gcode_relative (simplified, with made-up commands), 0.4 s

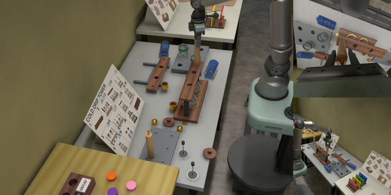R 435 -56 294, 0 0 -100, -38 92 0, 40. Camera 178 1348 1217, 28 -69 -67, -95 -30 -8

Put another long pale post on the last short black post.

G91 G1 X0.0 Y0.0 Z0.0 A0.0 B0.0 C44.7 S40.1
